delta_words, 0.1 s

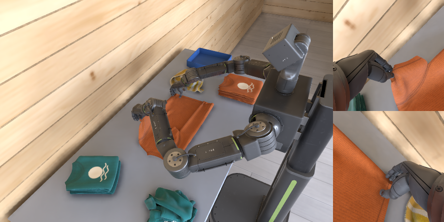R 16 963 1171, -2 100 1, -86 -2 51, 35, tips 13 16 104, 18 63 106, 3 64 105, -11 63 102, -23 65 92. L -177 860 883, -16 98 13, 77 20 -61, 0, tips 12 -32 104, 18 -43 106, 3 -41 107, -10 -38 102, -23 -40 92. Base. Camera 981, -3 68 73, 100 5 0

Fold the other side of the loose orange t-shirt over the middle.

R down 8 away 1 tipaway 0t500499500i500500500m500500500r500500500l500500500 L right 0t505470484i498520490m501512493r500500500l500500500
